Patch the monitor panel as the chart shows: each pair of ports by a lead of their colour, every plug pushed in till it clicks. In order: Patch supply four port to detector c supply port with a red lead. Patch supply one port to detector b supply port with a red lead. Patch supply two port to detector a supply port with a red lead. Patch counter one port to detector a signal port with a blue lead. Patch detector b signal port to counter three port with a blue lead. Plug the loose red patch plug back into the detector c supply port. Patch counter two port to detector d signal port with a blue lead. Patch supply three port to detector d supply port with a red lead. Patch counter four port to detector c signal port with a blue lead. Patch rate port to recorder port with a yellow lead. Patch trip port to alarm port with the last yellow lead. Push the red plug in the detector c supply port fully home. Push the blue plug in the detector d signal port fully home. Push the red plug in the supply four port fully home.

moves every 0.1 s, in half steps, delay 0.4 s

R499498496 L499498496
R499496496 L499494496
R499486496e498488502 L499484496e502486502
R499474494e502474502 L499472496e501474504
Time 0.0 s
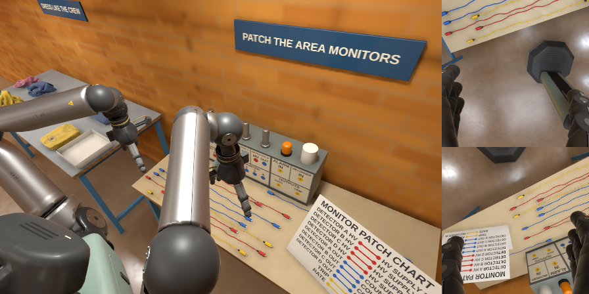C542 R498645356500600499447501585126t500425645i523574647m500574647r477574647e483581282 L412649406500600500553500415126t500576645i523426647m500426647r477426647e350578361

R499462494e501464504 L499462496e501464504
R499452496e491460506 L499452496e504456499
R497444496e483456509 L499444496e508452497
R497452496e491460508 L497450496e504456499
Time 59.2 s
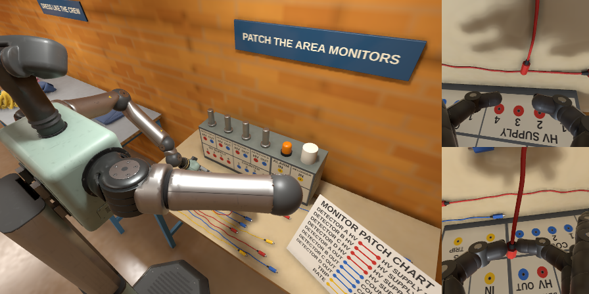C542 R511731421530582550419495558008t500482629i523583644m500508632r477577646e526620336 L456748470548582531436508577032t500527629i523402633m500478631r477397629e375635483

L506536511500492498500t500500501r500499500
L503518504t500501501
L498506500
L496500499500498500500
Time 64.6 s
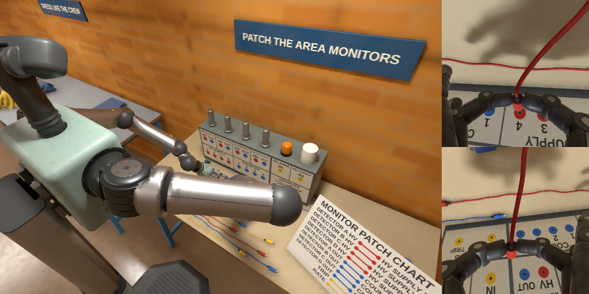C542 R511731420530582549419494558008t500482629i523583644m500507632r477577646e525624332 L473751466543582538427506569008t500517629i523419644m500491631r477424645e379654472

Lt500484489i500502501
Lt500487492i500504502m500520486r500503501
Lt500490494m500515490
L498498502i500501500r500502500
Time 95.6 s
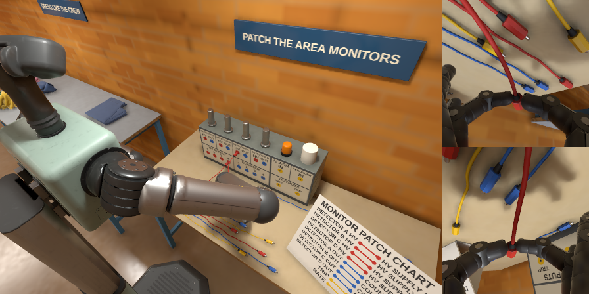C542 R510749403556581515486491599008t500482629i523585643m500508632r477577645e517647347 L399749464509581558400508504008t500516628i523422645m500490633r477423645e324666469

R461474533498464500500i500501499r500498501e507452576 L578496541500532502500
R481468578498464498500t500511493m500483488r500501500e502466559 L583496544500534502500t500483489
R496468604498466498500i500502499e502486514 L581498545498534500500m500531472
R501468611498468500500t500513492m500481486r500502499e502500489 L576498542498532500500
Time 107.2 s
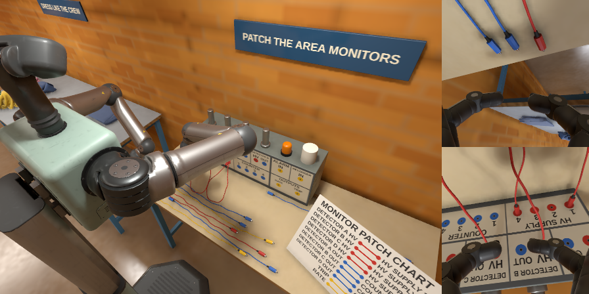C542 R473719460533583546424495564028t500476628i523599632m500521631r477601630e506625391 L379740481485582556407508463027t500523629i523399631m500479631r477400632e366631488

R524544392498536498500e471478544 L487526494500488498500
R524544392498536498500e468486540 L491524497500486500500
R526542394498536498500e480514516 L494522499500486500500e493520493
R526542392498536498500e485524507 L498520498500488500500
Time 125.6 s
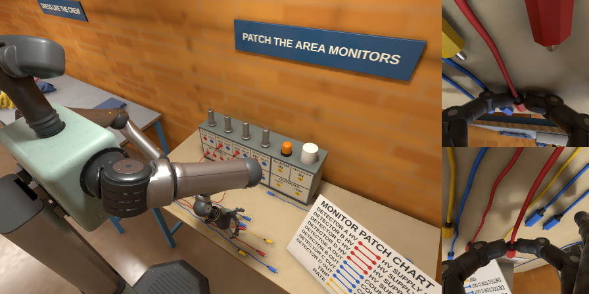C542 R499756391558582505504491600008t500482630i523577645m500507633r477578645e509645375 L387768476475582552416508447010t500519628i523396627m500492631r477397629e370655475

R498498500 Lt500493498m500509494r500506505
R495496505500498500500e500504498 Lt500488495i500506505m500517488r500506505
R490494510500494500500e501506494 Lt500482490i500507506m500525479r500506505
R486490515500490500500e501506492 Lm500526478r500507505
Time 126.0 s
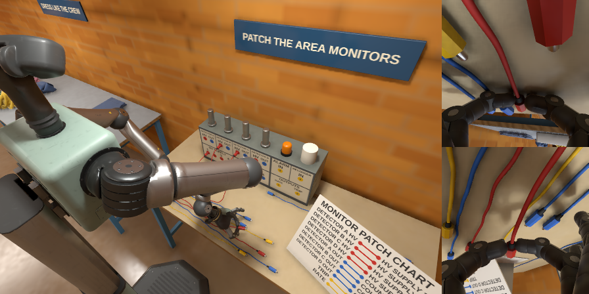C542 R499756391558582505504491600008t500482630i523577645m500507633r477578645e509645375 L387768476475582552415508447009t500519628i523397629m500493630r477401632e370655475

R481484522498486500500e498502500 Lt500480489i500506505m500527478
R475480531498480498500 L500502500i500507506r500503502
R470478538500478498500 L502492498r500503502
R466476540500474500500 L501476492500506500500t500480488i500507506m500527477r500503502
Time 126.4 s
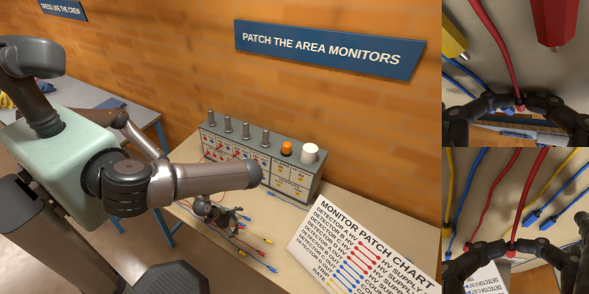C542 R498756393557582507501491600008t500482630i523577645m500507633r477578645e509645374 L387768476476582552416509447009t500519628i523398630m500493630r477407637e370655475

R464474541500472500500 L501460484500518502500t500480487i500508506
R462472539500472498500 L511446480502530502500t500481488i500508506m500527478
R462472541500472498500e488480535 L527436481502542500500t500485490i500507505m500522483r500502501
R463472543500472500500e487474533 L552434497500548502500t500488493i500507504m500518488r500502501
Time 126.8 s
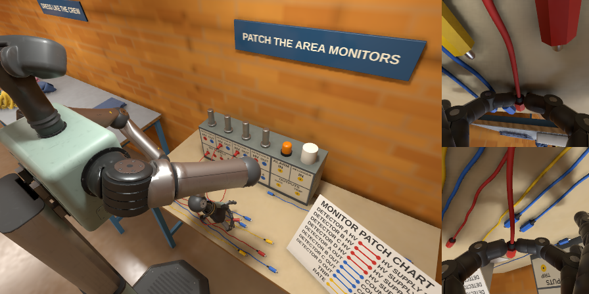C542 R492752400556582515486492599008t500482630i523577645m500507633r477578645e508646377 L388767476477582552415509447008t500518629i523402634m500493631r477412641e370655476

R463474543498472500500e493474528 L576436515500550502500t500489494i500503502m500516489
R463474543498472500500e494474525 L587438523500550502500t500488493m500517488r500501500e518430523
R465474543500474500500e494472525 L592438525500550502500t500486491i500501500m500520485e515420526
R462474541500472500500e494468525 L594436524500550502500t500484490i500499499m500522483r500501500e491428528
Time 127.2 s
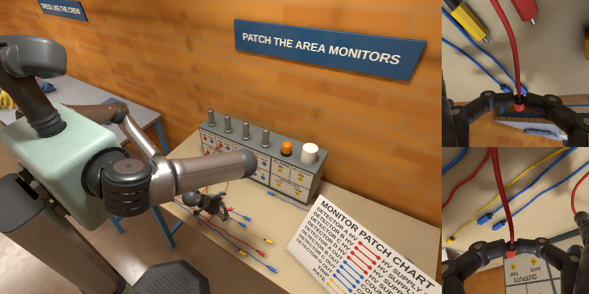C542 R485746410552581526465492593008t500482630i523577645m500507633r477578645e506642383 L392755472491582556405509471008t500518630i523411640m500493631r477415642e370650479

R462474541500472500500e496468521 L589436523500550502500t500483489i500499499m500525480r500503501e456448530
R462472541500472500500t500512493m500482487e503478506 L590434525500552502500t500481487i500502501m500527477r500504502e458440526
R462472541500472498500t500511493m500483488e508480501 L590436527500552500500t500480486i500504502m500528476r500504502e468434524
R468474538500474500500e503472506 L588446529500548500500r500503501e468448516
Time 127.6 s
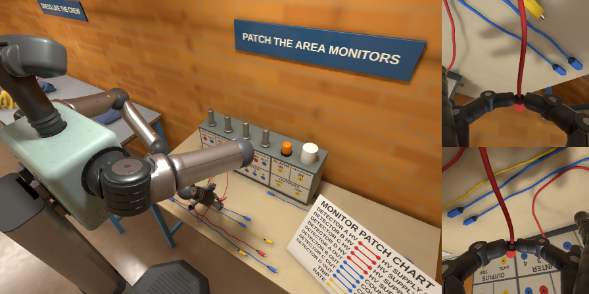C542 R477741420546582535447493584008t500482630i523577645m500507633r477578645e504637389 L412741478510582557401507508008t500518630i523415642m500493631r477417643e374635484

R470476536500476500500e505474505 L585458534500542500500i500503502e484458511
R473480529500480500500e508486497 L572484540500530500500i500503501e497478505
R479482522500484500500e508488497 L554508541500516500500e494512499
R484486515500488500500 L534520535500508498500e497526496
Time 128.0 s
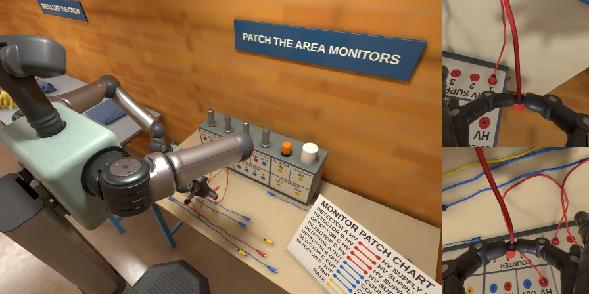C542 R469735429538582544430494571008t500482630i523577645m500507633r477578645e504632391 L432728484529582550411505544008t500518630i523416643m500493631r477421645e367622489

R488490510500492500500 L519520527i500503501e503520495
R490494504500494500500 L509512517
Lt500483488i500503501m500524481r500501501
Lt500486490i500505502m500519486r500504502
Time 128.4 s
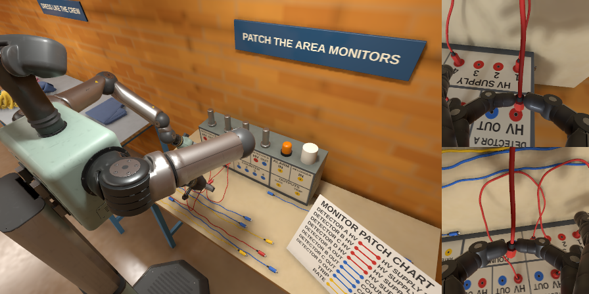C542 R464731436532582548421495561008t500482630i523577645m500507633r477578645e505629391 L447726492538582544420505560008t500518630i523420644m500493631r477422645e365618490

R500498498 Lt500490493m500514491
L500498498i500502501r500502501
L505492507498502500500i500499500r500499499
L513484518498506502500
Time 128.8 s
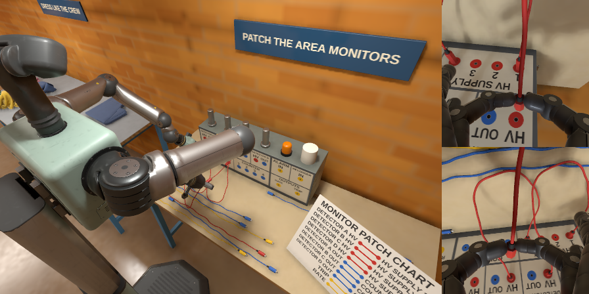C542 R463731437530582549419495558008t500482630i523577645m500507633r477578645e505627392 L449729496539582543421505561008t500518630i523423645m500493631r477422645e365621490

L516482524498508502500
L516486522498508502500i500499499r500498499
L514490520
L513494516
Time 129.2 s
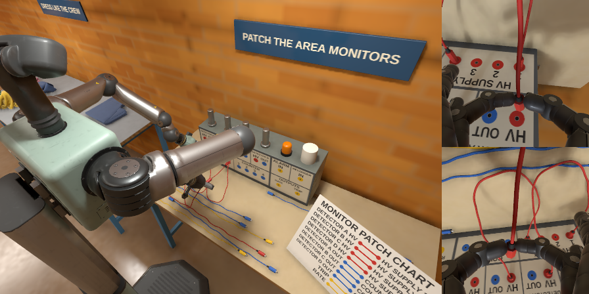C542 R463731437530582549419495558008t500482630i523577645m500507633r477578645e505627392 L450728497539582542422506562008t500518629i523424646m500492632r477425646e365620490

L510498512
L508498509
L505498507
L505498507
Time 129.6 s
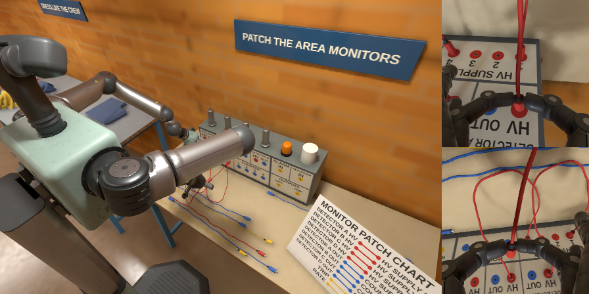C542 R463731437530582549419495558008t500482630i523577645m500507633r477578645e505627392 L453726502540583540424505565008t500518629i523424645m500492632r477423645e366618490

Lt500489494i500499500m500516489
L503498504t500487492m500519486
Lt500486491m500521483
Lt500484490m500524481
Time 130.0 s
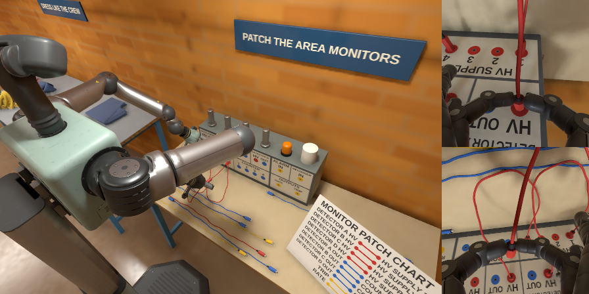C542 R463731437530582549419495558008t500482630i523577645m500507633r477578645e505627392 L455726504539583539424505565008t500518629i523423645m500492632r477423645e367618490

Lt500482488m500526478
Lt500481487m500528475
L503496506
L506496511
L508496513
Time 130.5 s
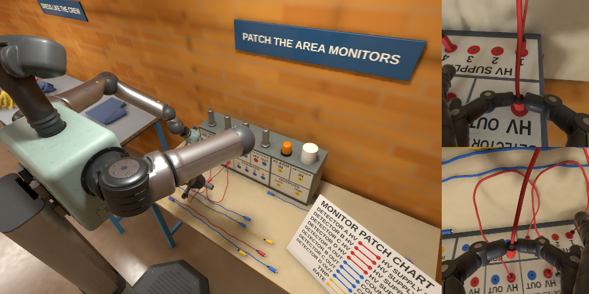C542 R463731437530582549419495558008t500482630i523577645m500507633r477578645e505627392 L455726504539583539424505565008t500518629i523422645m500492632r477423645e367619490

L509494515e510494498
R500500500 L511494516
L511494516
hold
hold
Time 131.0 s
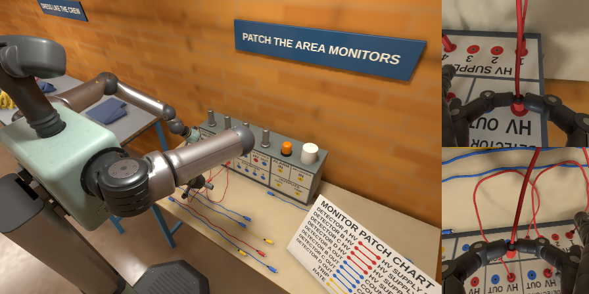C542 R463730437530582549419495558008t500482630i523577645m500507633r477578645e505627392 L455726505539583539424505565008t500518629i523422645m500492632r477423645e367619490

L505494505t500484491m500524481
L500496500t500494497m500511494
L497496496t500501500m500501500
R498498500 L495496493m500499500
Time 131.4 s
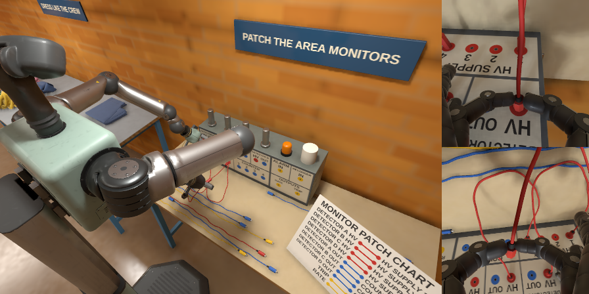C542 R463731437530582549419495558008t500482630i523577645m500507633r477578645e505627392 L456726506539583539424505565008t500518629i523422645m500492632r477423645e368618489

R487500508 L489484484t500501500
R477502522500498500500 L481468475t500501500m500498500
R465506543500496500500 L472454466500498500500t500503500i500495498m500496500r500495498
R454510561500494500500e458506540 L460448458500494500500t500505500i500487493m500491499r500487493e479468510
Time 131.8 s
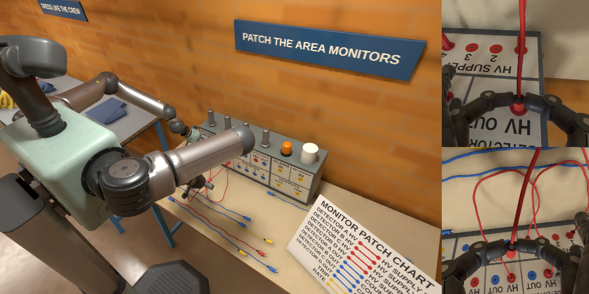C542 R463731437530582549419495558008t500482630i523577645m500507633r477578645e505627392 L456726506539583540424505565008t500518629i523422645m500492632r477423645e368618490

R448516574498492500500e449506545 L440458460500484500500t500508500i500486492m500488499r500486492e477474508
R450520584498490502500t500512493m500482486e448506541 L419476465500472500500t500506500i500487491r500486492
R461530588498490502500t500514492m500479484e452504539 L402504474500460500500t500502500i500488491r500489493
R475538590500490502500t500516490m500476481e453508533 L392526484502452500500t500499500i500491493r500491493
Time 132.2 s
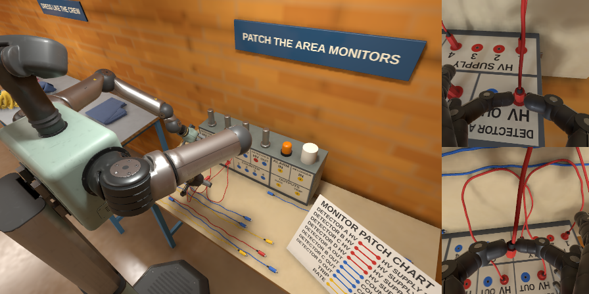C542 R459732443529582550418495557008t500482630i523577645m500507633r477578645e501629396 L452720501539583540424505565011t500519629i523421645m500490632r477422645e364615491

R494546584500490502500t500518489m500474478e459514523 L388538489502448502500t500498500i500492494r500493494
R513550577500492502500t500519487m500472475e471526509 L391536491502446502500t500498500i500496497
R524548569500494502500t500521485m500470472e478538500 L388538489502446502500
R528544556500494500500t500522485m500469472e479538498 L390538487502446502500i500499500e511532496
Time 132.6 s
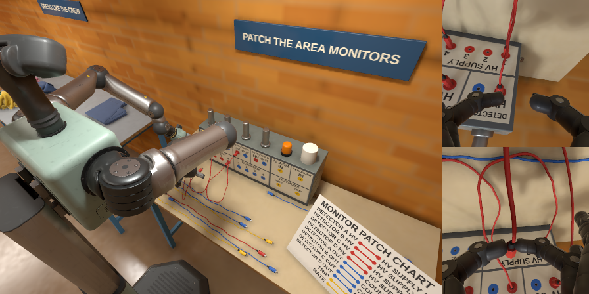C542 R449737460525583550414495551008t500482630i523577645m500507633r477578645e490631405 L436715494532583546413506549028t500525629i523405635m500479631r477405635e358612492

R528536546e484540493 L394536488502450502500e530506495
R529532538e484536493 L403530491502454502500e532498495
R525526526 L428522492502464502500e516506497
R518518519 L452516494500476502500i500499499
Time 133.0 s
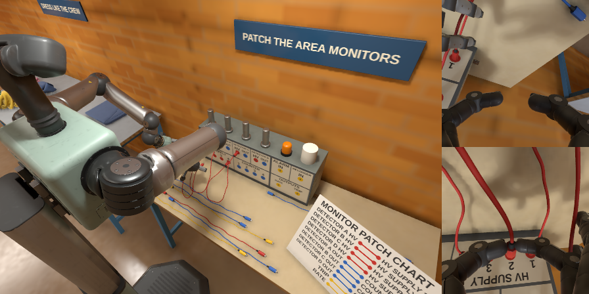C542 R450748478522583551412495547008t500482630i523577645m500507633r477578645e482636408 L411723493512582556401506513027t500523629i523398630m500479631r477398630e356621492

R510508510t500521485m500470474r500499500 L475508496500488502500i500498498
Rt500518489i500498501m500474480r500497501
Rt500514491i500496502m500479485r500495502
Rt500513493i500498501m500481488r500498501
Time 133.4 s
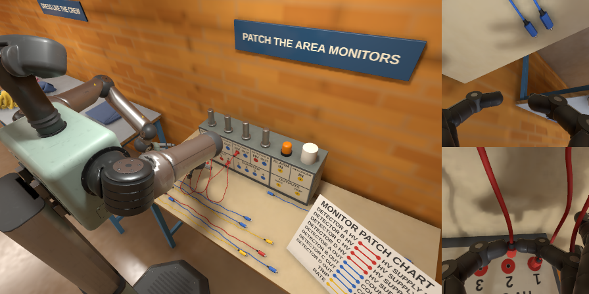C542 R455755488522583551411495545007t500482631i523577645m500507633r477578645e478643407 L391730491494582557402506481027t500523629i523399631m500479631r477398630e359622491

Rm500481487r500501500
Ri500502499
L501498496
R501496496
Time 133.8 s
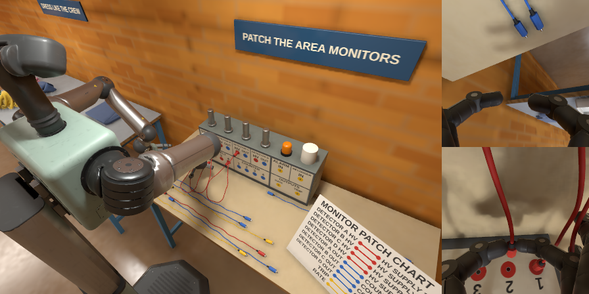C542 R456757489521583551411495545007t500482631i523576646m500507633r477575646e477644407 L388731491490582557403506475027t500523629i523399631m500479631r477398630e359623491

L501496496
R501498496i500501499r500501499
hold
hold
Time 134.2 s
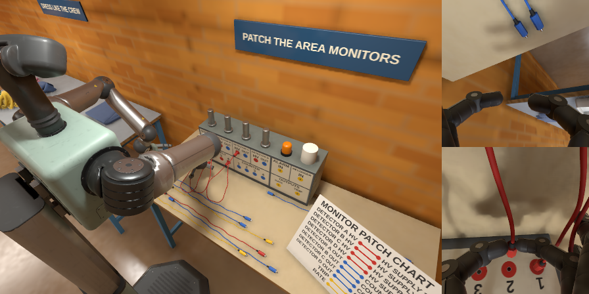C542 R457757489521583551411495545007t500483631i523576646m500508633r477576646e477644407 L388731491490582557403505475027t500523629i523399631m500479631r477398630e359623491

R508490509
R517484517500502502500
R522482523
R520484523
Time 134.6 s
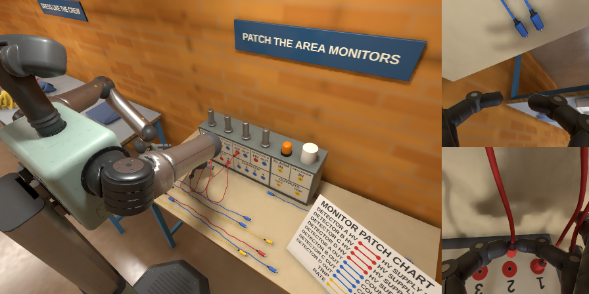C542 R457757489521583551411495545007t500483631i523577645m500508633r477577645e477644407 L388731491490582557403505475027t500523629i523399631m500479631r477398630e360623491

R516490520
R515494516502502500500
R510496512
R508496511
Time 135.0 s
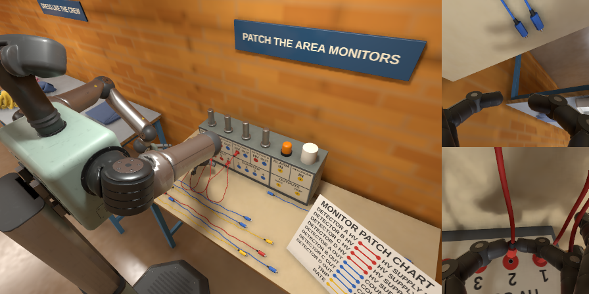C542 R460754493521583551411494546007t500483631i523577645m500508633r477577645e477643408 L388731491490582557403505475027t500523629i523399631m500479631r477398630e360623491

R507496507
R510496508t500513492m500479485
Rt500515491m500476483
Rt500517489m500474479
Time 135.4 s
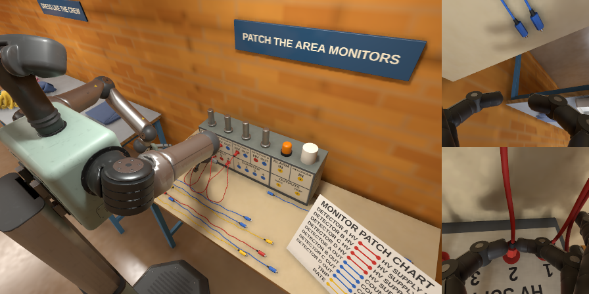C542 R463753497522583552412494547007t500483631i523577645m500508634r477577645e476643408 L388731491490582557403505475027t500523629i523399631m500479631r477398630e360623491

Rt500518488m500472477
Rt500520486m500469473
R507496505t500522485m500467471
R510496508
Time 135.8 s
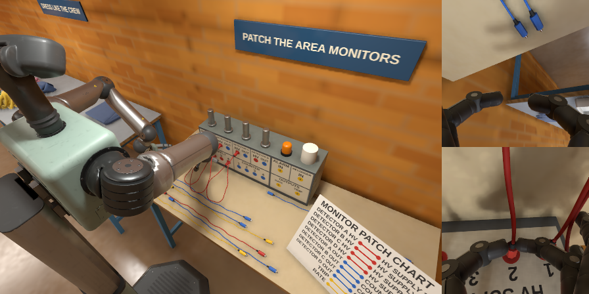C542 R463753498522583551412494547007t500483631i523577645m500508634r477577645e475643409 L388730491490582557403505475027t500523629i523399631m500479631r477398630e360623491

R512494512m500467470
R514494512
R514494512
hold
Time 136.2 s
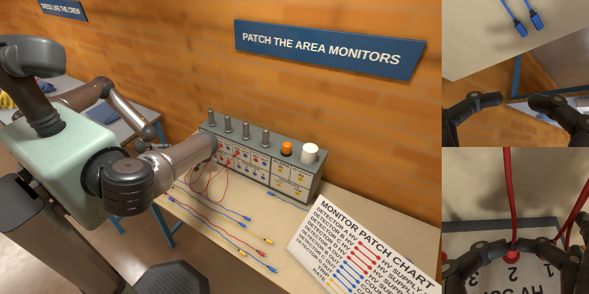C542 R463754498521583551412494547007t500483630i523577645m500508634r477577645e475644409 L388731491490582557403505475027t500523629i523399631m500479631r477398630e360623491

R510492508
hold
hold
R505494503t500519487i500503499m500470474r500503499 L499502496
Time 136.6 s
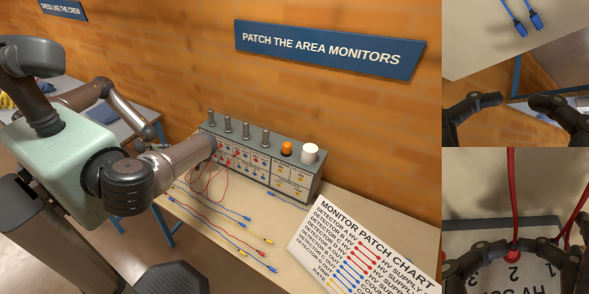C542 R464754499521583551412494546007t500484630i523577645m500508634r477577645e474644409 L388731491490582557403505475027t500523629i523399631m500479631r477398630e360623491

R502496498t500509493i500512494m500485486r500511495 L499504496500498500500
R499498496t500498498i500515492m500505494r500520488 L499504494
R496496490500500500500t500493500i500518489m500513496r500518488 L499504494500498498500
R489482482t500492501i500516489m500514497r500513491 L499506492502496498500
R483466474t500493500r500509492e524474500 L496508490502496498500
R478452465t500497500m500504501r500507494e531464501 L498510488502496498500
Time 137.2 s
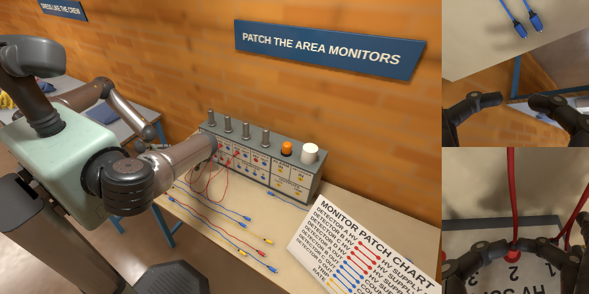C542 R464754499522583552412494547007t500484630i523581643m500508634r477581644e474644409 L388731491490582557403505475027t500523629i523399631m500479631r477398630e360624491

R477440461500502500500r500504496e536460496 L496510490502496498500
R479426459500506500500r500505495e537458493 L496512490502496498500
R485416460500512500500r500502498e532460495 L496514490502494498500
R496404464498522500500e522462498 L496518489501494496500
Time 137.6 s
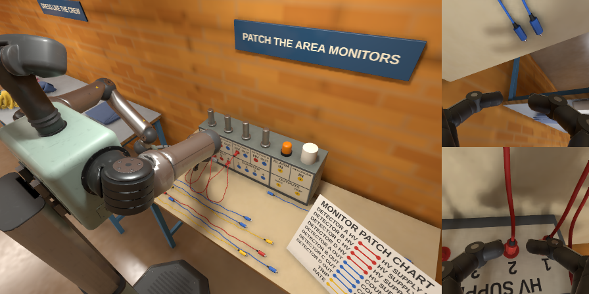C542 R462750496522583552412494547026t500478629i523601631m500521630r477601631e478641408 L387733490490582557404507473027t500523629i523399631m500479631r477398630e360626490

R506394464498530498500e514464502 L496518489501494496500
R518398452498536498500t500501500e509468503 L496520489501492496500
R528412440498540498500e501460508 L498520488501492496500
R539448420497544496500e496446515 L498520490502492498500
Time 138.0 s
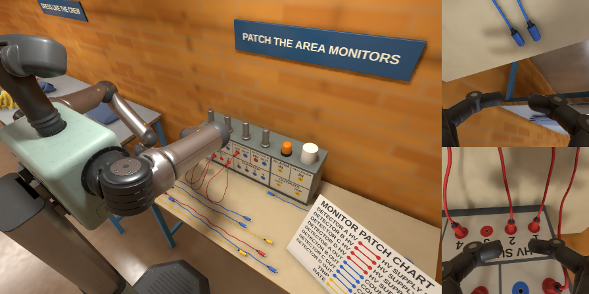C542 R458735488524583551414494550028t500477629i523601631m500522631r477602629e486632407 L387736488489581557405509469027t500523629i523399631m500479631r477398630e361629489

R546486405499544496500e493440516 L499520492502492498500
R549518398497540496500e490446514 L499520492502492498500
R551532396498538498500e484446515 L499518494502494498500
R551538396498536498500e495472507 L499518494500494498500
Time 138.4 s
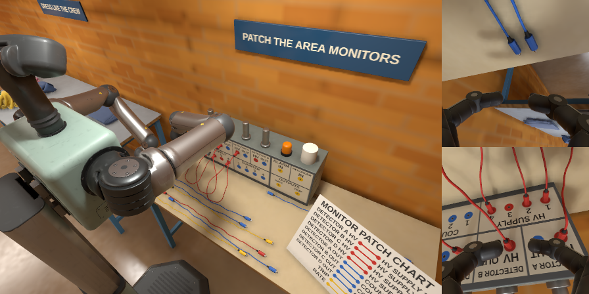C542 R462714478536583543429495570027t500477629i523601631m500522631r477602630e490623407 L386741487488581557407512464027t500523629i523399631m500479631r477398630e362633488

R549538398496534499500e502496498 L499518496500492498500
R549540398496534499500e507506495 L501516496502494498500
R551540398498534498500e520518486 L499516496502494498500
R550538400498534498500e530532476 L502514498500494500500
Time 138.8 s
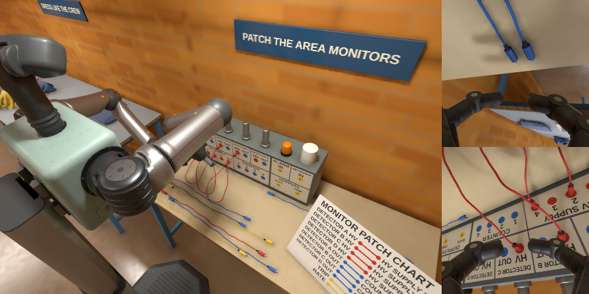C542 R472716457548582530452496588027t500477629i523601631m500522631r477602630e488611410 L385746486486581557410514459027t500523629i523399631m500479631r477398630e364637486

R549540398498534498500e534536472 L502516498500494500500
R547540398498534500500e533534468 L502512500500494500500
R546540405498532500500e535530466 L502510500500496498500
R541546412498530500500e534540462 L500512500502496498500
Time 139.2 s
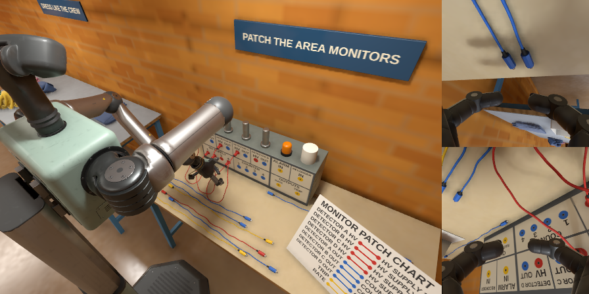C542 R483724436555582516475497597027t500477629i523601631m500522631r477602630e490611408 L385750485485581557412515455027t500523629i523399631m500479631r477398630e364640485

R536548425498528498500e532548460 L500512500502496500500
R525548447498524500500 L502510500500496500500
R520552464500522500500 L500508500500496500500
R515560483500522500500 L498508500500496500500
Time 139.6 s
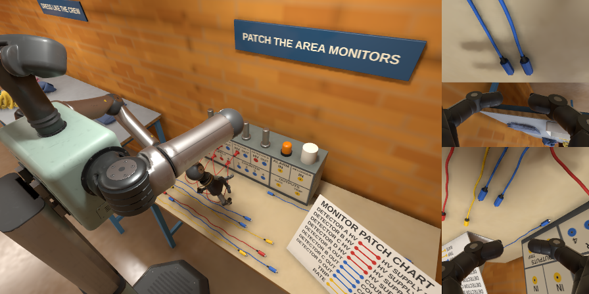C542 R494733414557582501500499600027t500477629i523601631m500522631r477602630e498618401 L386753486483581556414515451027t500523629i523399631m500479631r477398630e365642484

R513564494500524500500e494562479 L500506500
R508554501500520500500e493556481 L500504500500498500500
R508540501500514500500 L500502498
R502520502500508500500 L500500498
